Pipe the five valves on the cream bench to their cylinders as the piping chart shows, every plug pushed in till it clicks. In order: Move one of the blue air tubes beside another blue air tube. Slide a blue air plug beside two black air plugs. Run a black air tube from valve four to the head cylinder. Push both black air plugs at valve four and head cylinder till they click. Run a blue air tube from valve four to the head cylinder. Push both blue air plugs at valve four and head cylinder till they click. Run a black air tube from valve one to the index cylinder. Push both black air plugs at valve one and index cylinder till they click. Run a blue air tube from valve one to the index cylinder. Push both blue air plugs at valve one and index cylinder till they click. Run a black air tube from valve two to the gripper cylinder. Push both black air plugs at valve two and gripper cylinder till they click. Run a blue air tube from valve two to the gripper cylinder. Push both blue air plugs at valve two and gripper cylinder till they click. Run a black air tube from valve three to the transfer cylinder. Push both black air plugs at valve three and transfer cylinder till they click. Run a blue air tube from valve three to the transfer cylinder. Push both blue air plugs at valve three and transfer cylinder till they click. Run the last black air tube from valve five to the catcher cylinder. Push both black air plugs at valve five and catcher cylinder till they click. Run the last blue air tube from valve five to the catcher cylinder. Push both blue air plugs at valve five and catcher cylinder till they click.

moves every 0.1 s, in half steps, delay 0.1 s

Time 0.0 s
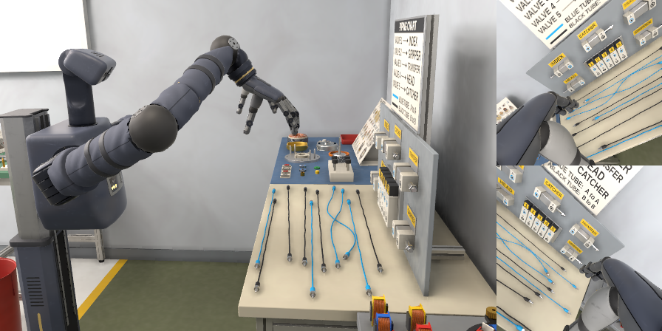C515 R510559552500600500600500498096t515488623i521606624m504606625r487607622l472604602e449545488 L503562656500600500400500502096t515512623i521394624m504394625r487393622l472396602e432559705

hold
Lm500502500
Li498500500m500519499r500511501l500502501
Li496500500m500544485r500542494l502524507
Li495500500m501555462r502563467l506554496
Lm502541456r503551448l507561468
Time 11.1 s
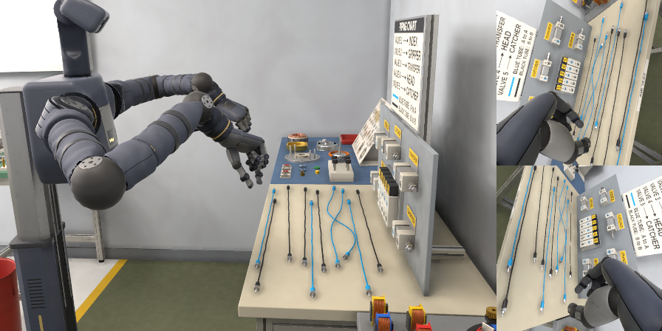C515 R500585531533591473564500577007t515530625i515563625m506543574r490540566l478539560e429563457 L487585660527591533423500564008t515470624i515437625m506456574r490460566l478461560e406546719

R501498503500498500500 B500500569
R500500500 B500500574
L499500502500498500500 B500500578
B500500579
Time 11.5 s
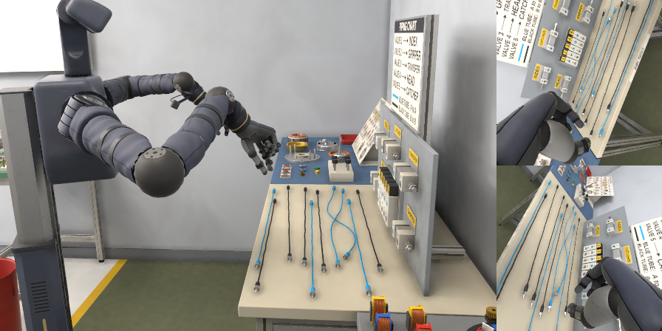C515 R508585564538591482543500590007t515530625i515563625m506543574r490540566l478539560e460563477 L465585686519591538410500543008t515470624i515437625m506456574r490460566l478461560e369546725

R499500502 B500500579
B500500576
B500500572
B500500566
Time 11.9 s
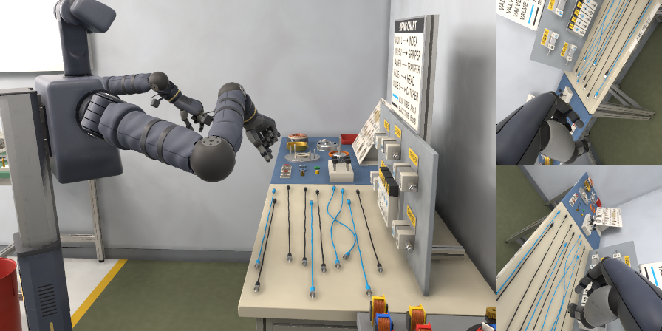C515 R509585593541591490524500597007t515530625i515563625m506543574r490540566l478539560e477563495 L443585704510591541403500524008t515470624i515437625m506456574r490460566l478461560e345546722

B500500559
R499498497 L501498498 B500500549
B500500539
R502500497 L502498497 B500500528
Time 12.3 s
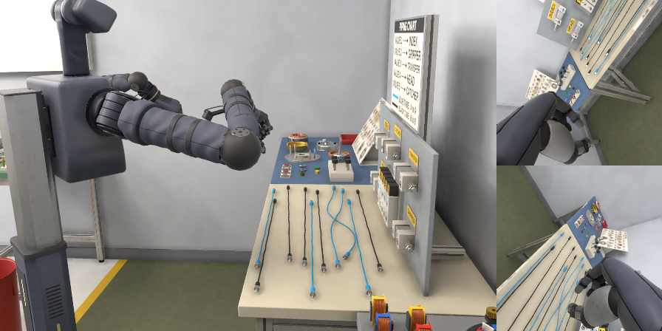C515 R505585616542591497508500600007t515530625i515563625m506543574r490540566l478539560e491563515 L422585714504591542400500508008t515470624i515437625m506456574r490460566l478461560e320546716

L502500497 B500500516
R502500497500502500500 L504500498500502500500
hold
hold
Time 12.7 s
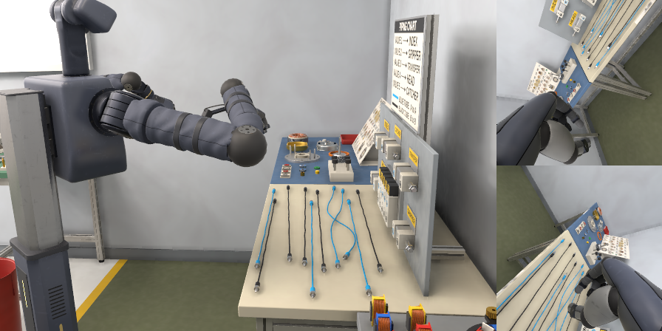C515 R504585621542591498504500600007t515530625i515563625m506543574r490540566l478539560e495563522 L416585716502591542400501504008t515470624i515437625m506456574r490460566l478461560e313546713

hold
R498500499
hold
hold
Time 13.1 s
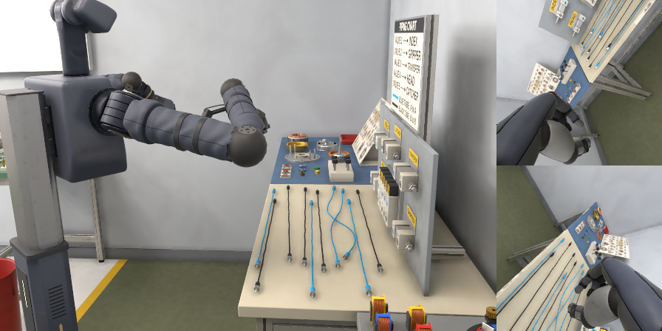C515 R504585621542591498504500600007t515530625i515563625m506543574r490540566l478539560e495563522 L417585716502591542400500504008t515470624i515437625m506456574r490460566l478461560e314546713

hold
B502500500
B509500499
B521500498
B533500497
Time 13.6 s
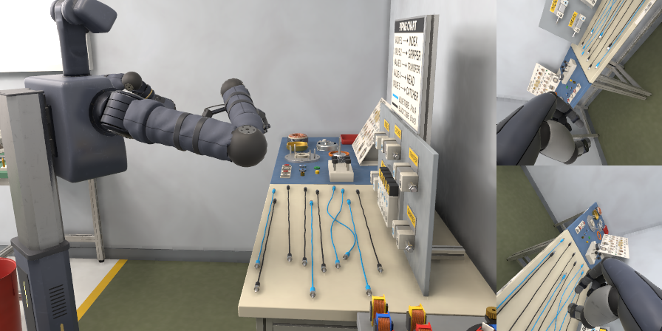C515 R505585621543591498505500600007t515530625i515563625m506543574r490540566l478539560e496563523 L417584716502591542400501504008t515470624i515437625m506456574r490460566l478461560e315546714

B544500496
B553500495
B560500494
B564500493
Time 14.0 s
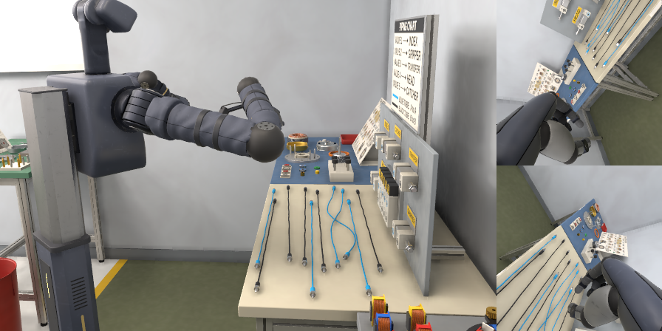C515 R519585632542591498506500600007t515530625i515563625m506543574r490540566l478539560e508563533 L432584728503591542400501505008t515470624i515437625m506456574r490460566l478461560e329546727

B566499493
B565499493
B561500495
B555500496
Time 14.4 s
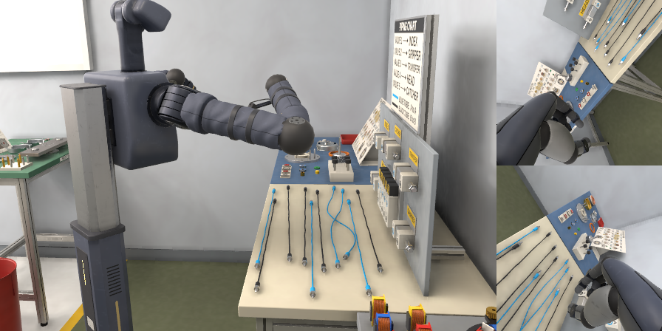C515 R540585647542591497508500600007t515530625i515563625m506543574r490540566l478539560e527563549 L456585745504591542400500508008t515470624i515437625m506456574r490460566l478461560e353546746

B546500495
B536500496
B525500498
B513500498
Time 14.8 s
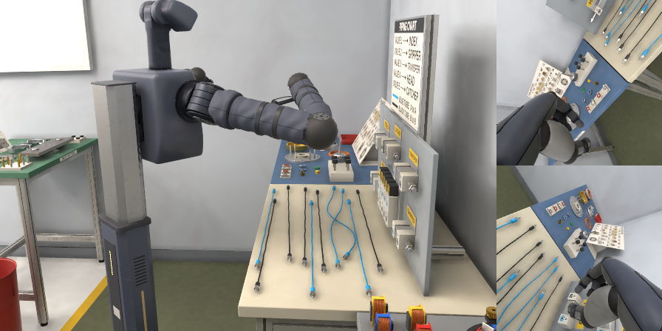C515 R557585660542591496509500600007t515530625i515563625m506543574r490540566l478539560e542563561 L474585758504591542400500509008t515470624i515437625m506456574r490460566l478461560e370546760

B503500496
B499500488
B499500476
B500500464
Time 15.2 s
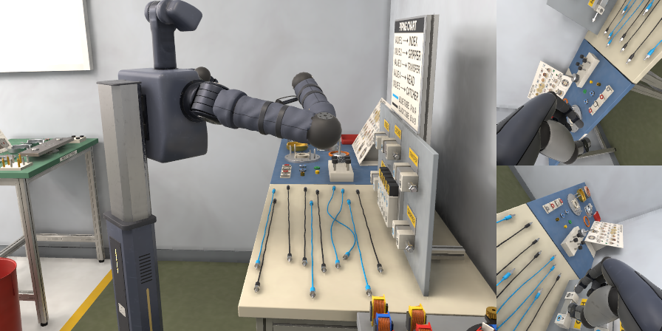C515 R559585659542591496511500599007t515530625i515563625m506543574r490540566l478539560e544563561 L478585759505591542401500510008t515470624i515437625m506456574r490460566l478461560e375546763

R506502499 L507502500 B500500454
B500500445
R500500496 B500500437
L498498496 B500500431
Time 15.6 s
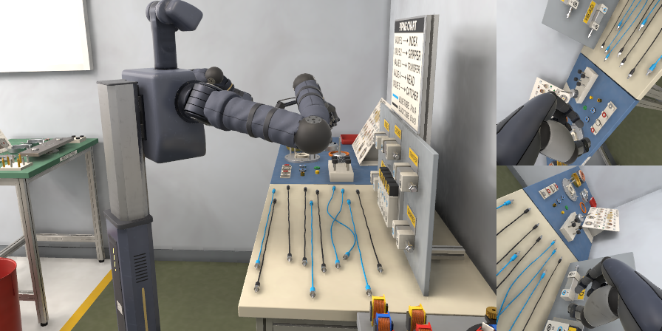C515 R562585641541591490523500597007t515530625i515563625m506543574r490540566l478539560e533563545 L495585751510591541403500523008t515470624i515437625m506456574r490460566l478461560e392547768

L499498497 B500500426
B500500422
L503500499 B500500420
B500500420
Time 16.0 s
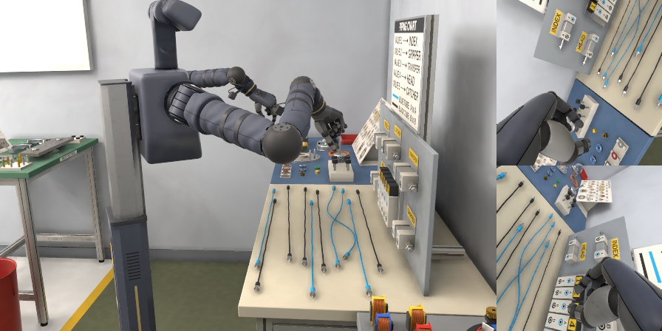C515 R561585610538591482544500590007t515530625i515563625m506543574r490540566l478539560e512562523 L519585732519591538410500544008t515470624i515437625m506456574r490460566l478461560e423546771

B500500422
B500500426
B500500431
L499500502 B500500437
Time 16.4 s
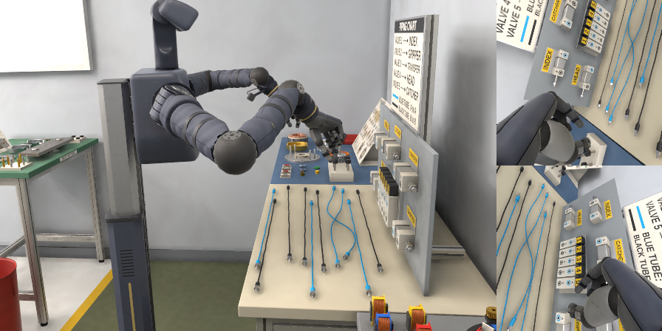C515 R553585578533591473563500577007t515530625i515563625m506543574r490540566l478539560e485563505 L540585706527591533423500563008t515470624i515437625m506456574r490460566l478461560e456546767

B500500445
B500500455
L499500502 B500500466
L498500503 B500500477
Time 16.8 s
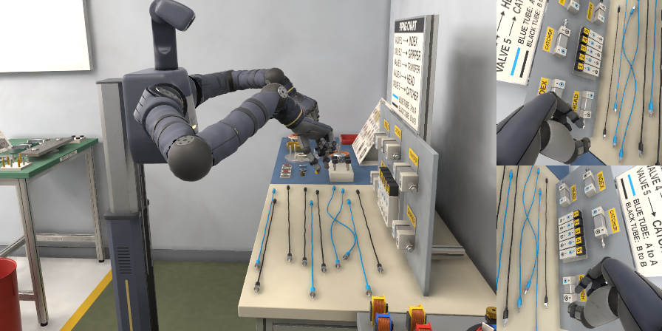C515 R542585557528591468575500566007t515530625i515563625m506543574r490540566l478539560e464563496 L551585686532591528434500575008t515470624i515437625m506456574r490460566l478461560e478546759

R501500503 B500500488
R501500506 L500500504
hold
hold
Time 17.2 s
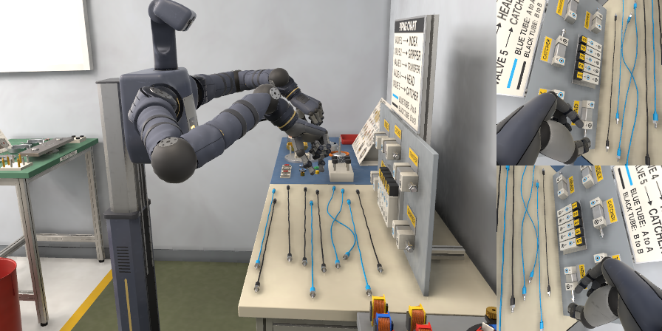C515 R539585552526591467578500562007t515530625i515563625m506543574r490540566l478539560e458563494 L553585680533591526438500578008t515470624i515437625m506456574r490460566l478461560e484547756

hold
hold
R503514499500502500500 L507510504
R508530498498504499500 L516524512501496498500
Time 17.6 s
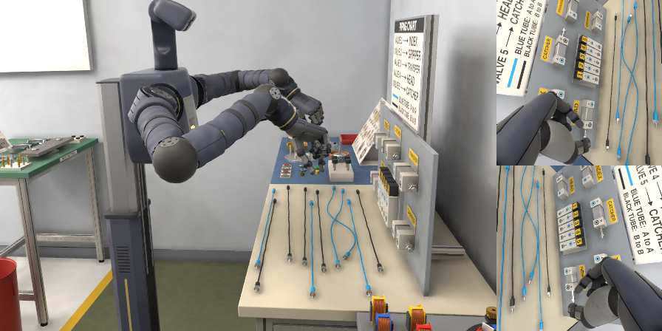C515 R539585552526591467578500562007t515530625i515563625m506543574r490540566l478539560e458563494 L553585680533591526438500578008t515470624i515437625m506456574r490460566l478461560e484547757

R513548498493514496500 L525540520505490496500
R514558499487524494500 L533550523510482492500
R516566500485528493500 L540562527512476491500
R519568500484530492500 L545570530513472489500
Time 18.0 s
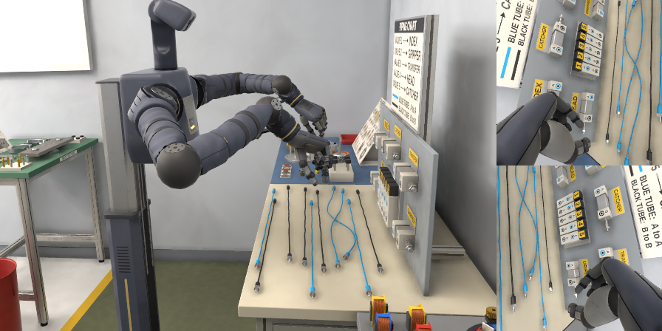C515 R541594552525588460584501554007t515530625i515563625m506543574r490540566l478539560e461567496 L558592684534589532432500573008t515470624i515437625m506456574r490460566l478461560e485549756

R519570500484532492500 L548574532515472488500
R519570500484532492500 L548574532516472486500
R519570500484532492500 L546576533516470486500
R519570500484530492500 L546576533516470486500e540534466
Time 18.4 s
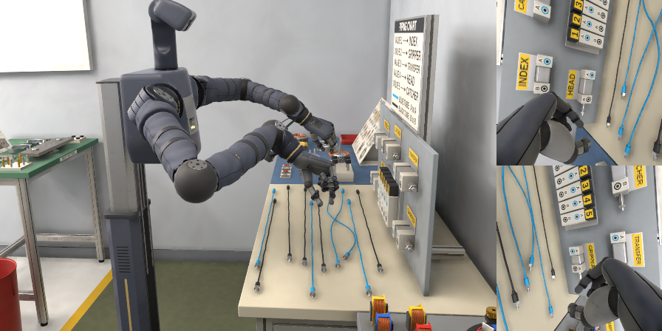C515 R545609551518582445594501533007t515530625i515563625m506543574r490540566l478539560e468578503 L568607692533582547419499558008t515470624i515437625m506456574r490460566l478461560e492555751

R519570500484530492500 L545578530516470486500e540538461
R520572498482532491500 L544578527516470486500e542542455
R520574498484532492500 L539580524515472488500
R517572499484530492500 L536576525515474488500
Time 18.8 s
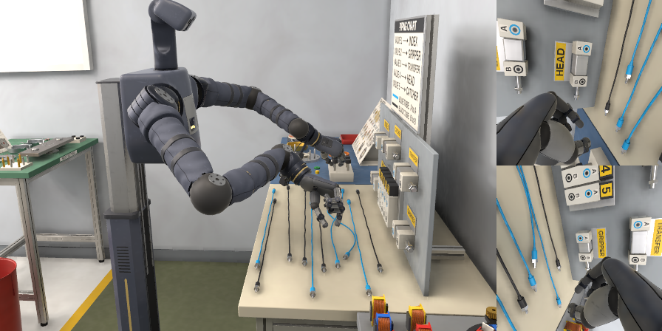C515 R549624550508573433599498511007t515530625i515563625m506543574r490540566l478539560e475589513 L578624699528573563408502538008t515470624i515437625m506456574r490460566l478461560e500564743

R514568499484528492500e526534553 L528570519512476488500
R513562498485524493500 L520560513510480492500
R510548499490516496500 L512546507506488494500
R504538500 L505534503
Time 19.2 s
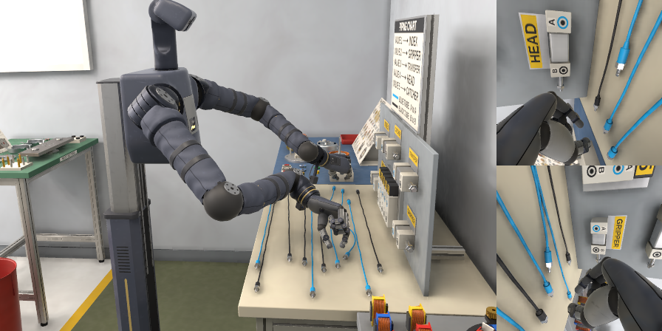C515 R552638549497565424599493490007t515530625i515563625m506543574r490540566l478539560e480597525 L584638703521565573403506522008t515470624i515437625m506456574r490460566l478461560e506574733

R500520500 L502518501
hold
hold
hold
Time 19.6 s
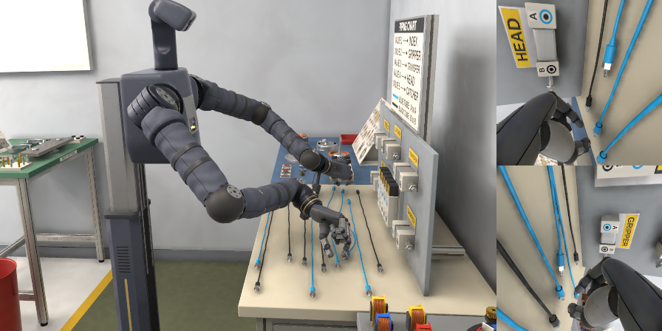C515 R552643549495564423599493487007t515530625i515563625m506543574r490540566l478539560e481599528 L585643704520564574402507520008t515470624i515437625m506456574r490460566l478461560e507576730

R500510500 L500510500
R502522501 L502522501
R502530501501498498500 L502530501
R502532501 L500532500
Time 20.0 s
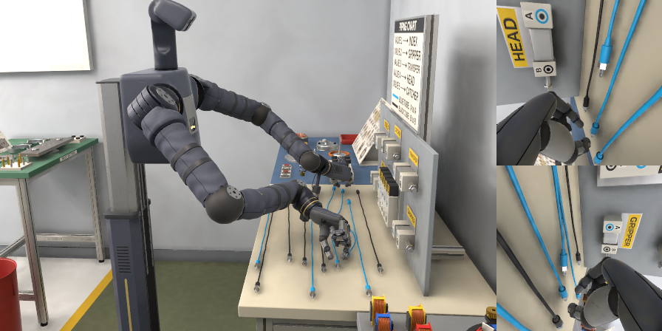C515 R552645549495564423599493487007t515530625i515563625m506543574r490540566l478539560e480600528 L585645704520564574402507520008t515470624i515437625m506456574r490460566l478461560e507578730

R500528500 L500528500e505508489
R500520500500498500500 L500520500
R500512500
Rt505499500 L499510502t504500500
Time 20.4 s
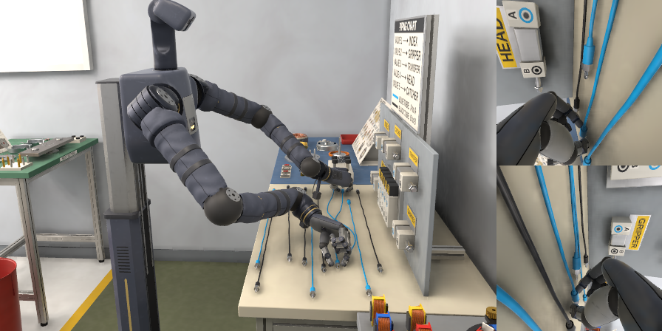C515 R553650549496564423599492489007t511531624i515563625m506543574r490540566l478539560e479601530 L585650704520564574402508520008t512469624i515437625m506456574r490460566l478461560e508579727

R501510498502500501500 Lt505501501
Rt506499500 Lt506501501
Rt505504500i500497500 Lt505497501i500504500
Ri500496500 Lt504496500
Rt504504500i501495500 Lt504495500i501505500
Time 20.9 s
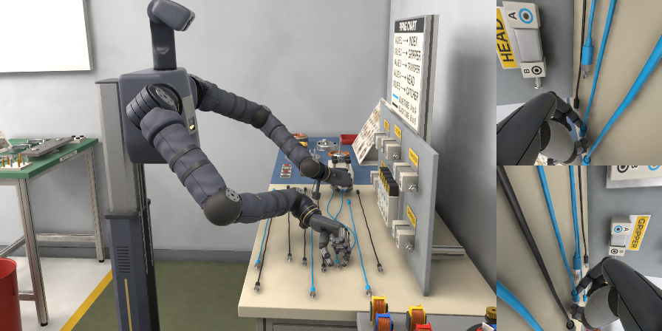C515 R553650550497564423599491489007t511531624i515563626m506543574r490540566l478539560e479601530 L585650704521564574402508520007t511468624i515436626m506456574r490460566l478461560e508580727

Rt504505501i501494500 Lt504494500i501507500
Rt503504500i501493499 Li501507499
Rt503505500i501492499 Lt503495500i501509499
Rt503506500i501491499 Lt503495500i502510499
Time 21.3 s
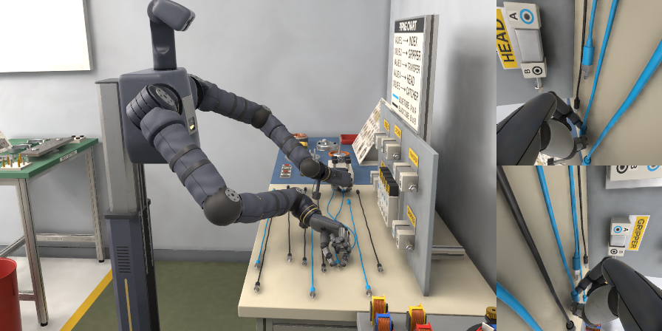C515 R553650550497564423599491489002t512535625i515561627m506543574r490540566l478539560e479601530 L585650703521564574402508520002t512464624i515439627m506457574r490460566l478461560e508580727

Rt503502500i501492499 Lt503497499i501507498
Rt504506498i502491497 Lt503492497i502511496m500500499r500500499l501500499
Rt504511496i503486494m500500497r500500497l501500498 Lt504487495i503516493m500500497r500500497l501500497
R498510496t504515495i503482493 Lt504485495i503518493
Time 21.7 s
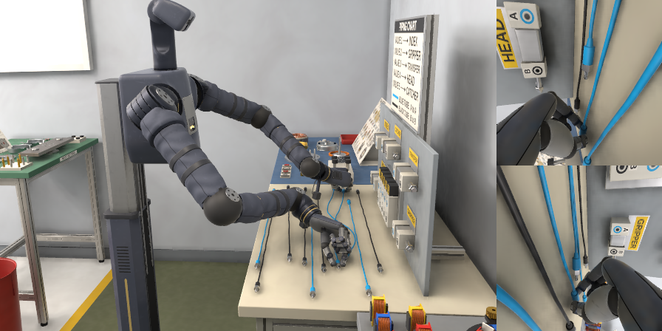C515 R553650550497564423599491489000t512536624i515560627m506543574r490540566l478539560e479601530 L585650703521564574402509520000t513463624i515440627m506456573r490460565l479461559e508580727

R498502496m500500497r500500497l501501497 L498502503m500500497r500500497l501500497
R498490499m500500497r500500497 L497492501t503487496m500500497r500500497l501499497
R500476500m500500497r500500497l501500498 L500476500i503518494m500500497
R500464500t502512496i502485495m500500497r500500497l500500498 L500464500t502488496i502515495m500500497r500500497l500500498
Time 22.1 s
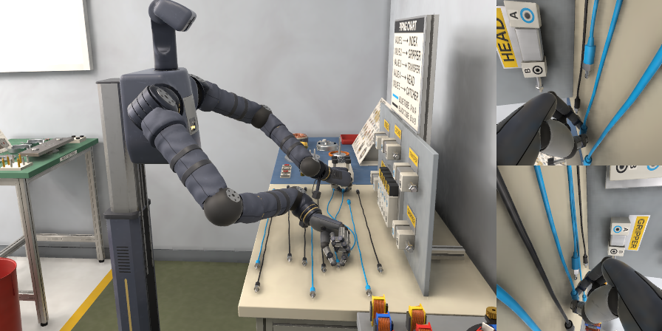C515 R553649550497564424599492489000t513537624i516558626m506544570r490540562l479540556e479601529 L585649704520564574402508520000t513463624i516441626m506456570r490460561l479460555e507579728

R497462501t502508498i502490497m500500497r500500497l500500498e508482491 L497462501t502492498i502510497m500500497r500500497l500500498
R497468501t502507498i502491497m500500497l500500498 L498468499t502493498i502508497m500500497
R500482500m500500497r500501498l500501498 L501480498m500500497r499499499l500499499
Ri501492497m500501498 Li501508498
